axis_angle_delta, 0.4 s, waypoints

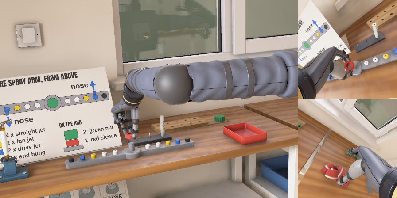R 559 -155 1052, 0 0 -100, 100 0 0, 96, tips 15 -12 123, 21 106 124, 4 106 125, -13 107 122, -28 104 102. L 478 614 880, 0 0 -100, -95 -31 0, 31, tips 15 -23 124, 24 -69 126, 6 -69 125, -10 -43 56, -22 -42 50. Base. Camera -806 761 1314, 96 -16 -24, -18 -98 -6

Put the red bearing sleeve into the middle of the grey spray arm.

right position: 0.0 0.0 0.0
left position: 0.0 0.0 -0.5; rotation: 0.81 0.56 -0.17 0.1; gripper: 1.6; thumb: 0.1 -1.3 -0.3; index: -0.1 0.7 -0.1; middle: 0.0 0.4 -0.1; ring: 0.0 0.0 0.0; little: 0.1 0.0 0.0
base: 0.0 0.0 0.0
